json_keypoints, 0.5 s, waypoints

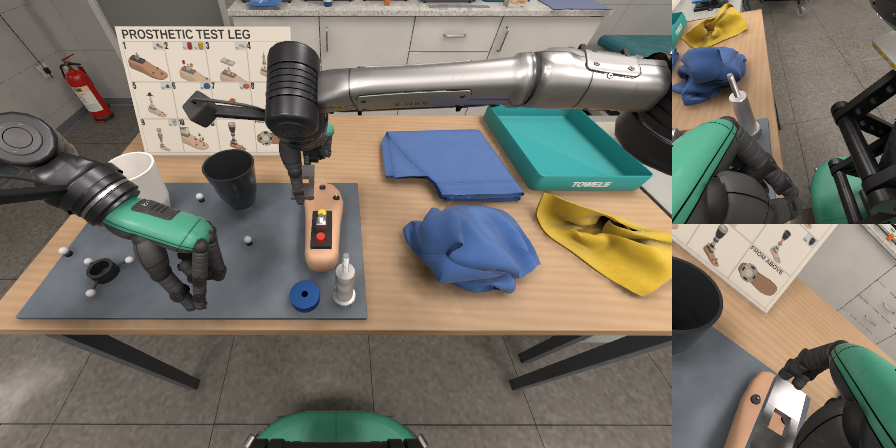R 509 61 954, 1 1 -100, 100 3 1, 79, tips 15 0 124, 24 95 126, 6 95 125, -10 43 56, -22 42 51. L 290 177 941, -47 -8 -88, -18 98 0, 0, tips 15 -40 125, 17 -51 126, 6 -44 74, -10 -40 66, -21 -39 59. Base. Head 0 42. Camera 148 0 1266, 63 0 -77, 0 -100 0
{"right": {"points": [508.3, 59.5, 1073.7, 459.2, 59.6, 953.4, 558.7, 62.4, 954.0], "thumb": [15.2, 0.5, 124.4], "index": [23.6, 95.1, 126.3], "middle": [6.2, 94.8, 125.1], "ring": [-10.1, 42.6, 55.9], "little": [-22.0, 42.0, 51.1]}, "left": {"points": [346.1, 186.5, 1047.2, 288.4, 186.4, 941.4, 292.0, 166.7, 941.4], "thumb": [15.2, -40.1, 124.9], "index": [16.9, -51.3, 125.6], "middle": [6.2, -43.8, 73.8], "ring": [-9.7, -39.9, 65.9], "little": [-21.0, -39.0, 59.5]}, "base": [0.0, 0.0, 0.000], "head": [0.000, 0.732]}

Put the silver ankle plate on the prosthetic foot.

{"right": {"points": [455.2, 28.0, 1054.5, 412.3, 28.9, 934.6, 497.3, 28.9, 934.3], "thumb": [15.3, 13.1, 125.5], "index": [23.5, 90.3, 127.1], "middle": [6.1, 85.6, 124.8], "ring": [-10.5, 42.1, 56.3], "little": [-21.7, 42.1, 51.3]}, "left": {"points": [345.9, 186.1, 1047.3, 288.3, 186.4, 941.5, 291.9, 166.3, 941.5], "thumb": [15.2, -45.6, 123.5], "index": [17.5, -48.0, 124.5], "middle": [6.2, -43.7, 71.4], "ring": [-9.7, -40.9, 63.8], "little": [-21.0, -39.0, 57.0]}, "base": [0.2, -0.2, 0.000]}
